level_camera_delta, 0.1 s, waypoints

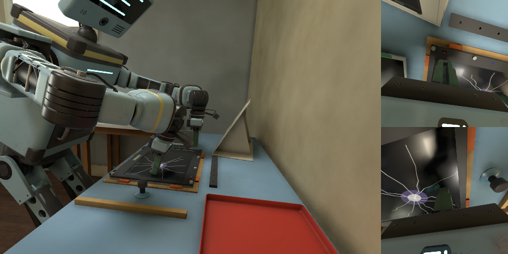R -106 287 662, -26 97 3, -13 0 -99, 0. L 37 255 916, 0 100 0, -13 0 -99, 9. Base. Camera 311, 1 19 98, 100 -5 0

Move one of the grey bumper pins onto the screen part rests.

R500510500500500500501 L568499480500501499491 B500500500
